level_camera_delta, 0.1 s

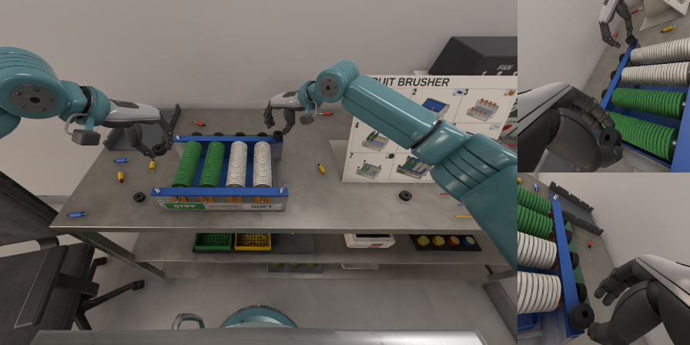R 57 385 476, -9 99 8, -73 -12 67, 32, tips 10 25 124, 24 72 125, 6 72 125. L -234 328 332, 0 100 0, -56 0 -83, 21, tips 15 -28 124, 24 -65 125, 6 -64 125. Base. Head 0 52. Camera 1359, 0 78 62, 100 0 0

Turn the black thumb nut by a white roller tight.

R493501484500500500507t504493501i500499500m500500500 L500500500500500500485t502482495i498510497m500508497 B500500500
